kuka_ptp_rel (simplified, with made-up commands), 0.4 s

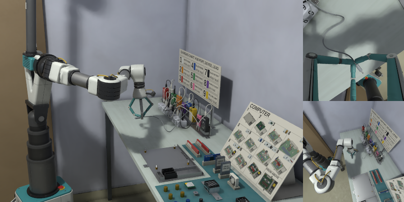R joints 77 79 -76 129 81 -88 -130, 468 -379 61, 6 -2 -100, -100 0 -6, 2, tips 0 -6 166, 9 5 168, -6 2 166. Torso joints 294. Base. Camera -624 -1906 796, 58 76 -31, 80 -60 1

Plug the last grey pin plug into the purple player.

PTP_REL {A1 1.55, A2 -3.91, A3 2.18, A4 0.91, A5 -11.97, A6 0.56, A7 2.49}
GRIP(0.5)
